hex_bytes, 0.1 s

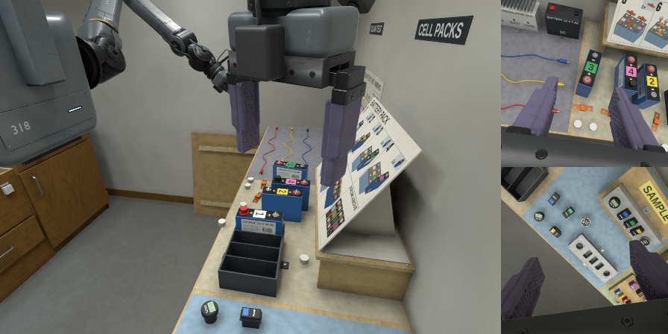R 34 110 249, 3 100 5, 73 1 -69, 94. L -25 225 1005, 75 64 -16, -20 0 -98, 57. Base. Camera 563, -1 45 89, 100 2 0

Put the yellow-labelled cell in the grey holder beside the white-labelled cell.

8008008008008008000007DD7E88218128237B664C800800800
